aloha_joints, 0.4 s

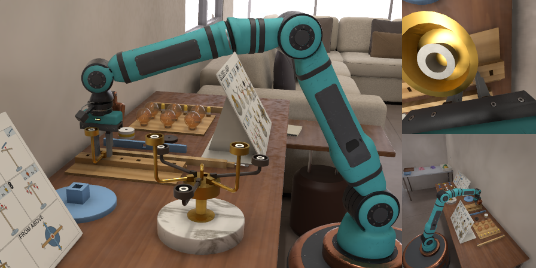R joints -32 24 83 -2 73 107, 765 424 44, 1 -3 -100, 96 27 0, 26. Base. Camera -48 1437 537, 42 -85 -32, -89 -45 2
[-0.550, 0.414, 1.446, -0.032, 1.281, 1.861, 0.24, 0.000, 0.000, 0.000]

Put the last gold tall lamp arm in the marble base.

[-0.550, 0.410, 1.434, -0.032, 1.298, 1.861, 0.00, 0.000, 0.000, 0.000]
